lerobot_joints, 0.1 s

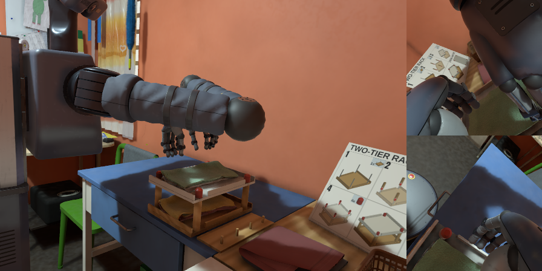R joints 80 54 -73 132 98 -80 -18, 346 -142 201, 3 -27 -96, -8 96 -27, 42, tips 15 18 124, 21 75 125, 4 76 125, -13 76 122, -27 78 110. L joints 89 20 -93 98 98 -35 -12, 468 -132 210, 2 -26 -96, -8 96 -26, 41, tips 14 -19 124, 21 -75 125, 4 -75 125, -13 -75 122, -28 -77 109. Torso joints 671. Base. Camera -196 -899 432, 65 74 -18, 76 -65 7
{"right_j1.pos": 80.2, "right_j2.pos": 53.9, "right_j3.pos": -73.4, "right_j4.pos": 131.9, "right_j5.pos": 97.7, "right_j6.pos": -80.1, "right_j7.pos": -17.8, "right_grip.pos": 44, "right_thumb_x.pos": 14.7, "right_thumb_y.pos": 18.3, "right_thumb_z.pos": 123.8, "right_index_x.pos": 21.2, "right_index_y.pos": 75.3, "right_index_z.pos": 125.0, "right_middle_x.pos": 3.6, "right_middle_y.pos": 75.7, "right_middle_z.pos": 125.0, "right_ring_x.pos": -12.6, "right_ring_y.pos": 76.4, "right_ring_z.pos": 122.0, "right_little_x.pos": -27.4, "right_little_y.pos": 78.5, "right_little_z.pos": 109.6, "left_j1.pos": 89.3, "left_j2.pos": 20.2, "left_j3.pos": -92.8, "left_j4.pos": 98.3, "left_j5.pos": 98.4, "left_j6.pos": -35.4, "left_j7.pos": -12.2, "left_grip.pos": 42, "left_thumb_x.pos": 14.5, "left_thumb_y.pos": -19.1, "left_thumb_z.pos": 124.5, "left_index_x.pos": 21.0, "left_index_y.pos": -74.5, "left_index_z.pos": 125.1, "left_middle_x.pos": 4.1, "left_middle_y.pos": -75.1, "left_middle_z.pos": 125.1, "left_ring_x.pos": -12.7, "left_ring_y.pos": -75.5, "left_ring_z.pos": 121.6, "left_little_x.pos": -27.7, "left_little_y.pos": -77.3, "left_little_z.pos": 109.3, "t1.pos": 671.1, "forward.pos": 0.0, "left.pos": 0.0, "turn_left.pos": 0.0}

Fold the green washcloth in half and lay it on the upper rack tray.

{"right_j1.pos": 80.3, "right_j2.pos": 55.8, "right_j3.pos": -70.2, "right_j4.pos": 130.9, "right_j5.pos": 102.5, "right_j6.pos": -78.4, "right_j7.pos": -20.4, "right_grip.pos": 53, "right_thumb_x.pos": 14.7, "right_thumb_y.pos": 13.3, "right_thumb_z.pos": 123.8, "right_index_x.pos": 21.2, "right_index_y.pos": 80.3, "right_index_z.pos": 125.0, "right_middle_x.pos": 3.6, "right_middle_y.pos": 80.7, "right_middle_z.pos": 124.9, "right_ring_x.pos": -12.6, "right_ring_y.pos": 81.4, "right_ring_z.pos": 122.0, "right_little_x.pos": -27.4, "right_little_y.pos": 83.5, "right_little_z.pos": 109.6, "left_j1.pos": 93.2, "left_j2.pos": 18.3, "left_j3.pos": -92.0, "left_j4.pos": 96.4, "left_j5.pos": 100.6, "left_j6.pos": -41.6, "left_j7.pos": -10.8, "left_grip.pos": 52, "left_thumb_x.pos": 15.5, "left_thumb_y.pos": -13.1, "left_thumb_z.pos": 124.5, "left_index_x.pos": 21.0, "left_index_y.pos": -80.6, "left_index_z.pos": 125.1, "left_middle_x.pos": 4.1, "left_middle_y.pos": -80.1, "left_middle_z.pos": 125.1, "left_ring_x.pos": -12.7, "left_ring_y.pos": -81.5, "left_ring_z.pos": 121.6, "left_little_x.pos": -27.7, "left_little_y.pos": -83.3, "left_little_z.pos": 109.3, "t1.pos": 671.1, "forward.pos": -0.2, "left.pos": 0.0, "turn_left.pos": 0.0}
